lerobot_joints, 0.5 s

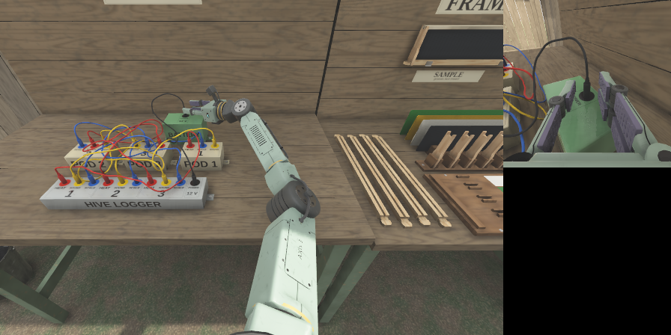R joints 20 76 -59 52 117 -43 123, 1026 230 134, 50 85 -17, 86 -50 1, 33. Torso joints 613. Base. Head 0 40. Camera 241 0 502, 77 0 -64, 0 -100 0
{"j1.pos": 20.2, "j2.pos": 75.5, "j3.pos": -58.9, "j4.pos": 51.9, "j5.pos": 117.0, "j6.pos": -43.0, "j7.pos": 122.5, "grip.pos": 28, "t1.pos": 612.9, "forward.pos": 0.0, "left.pos": 0.0, "turn_left.pos": 0.0, "pan.pos": 0.0, "tilt.pos": 40.1}

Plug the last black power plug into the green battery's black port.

{"j1.pos": 33.2, "j2.pos": 77.0, "j3.pos": -59.7, "j4.pos": 66.5, "j5.pos": 115.9, "j6.pos": -46.4, "j7.pos": 132.0, "grip.pos": 28, "t1.pos": 613.5, "forward.pos": 0.0, "left.pos": 0.0, "turn_left.pos": 0.0, "pan.pos": 0.0, "tilt.pos": 40.1}
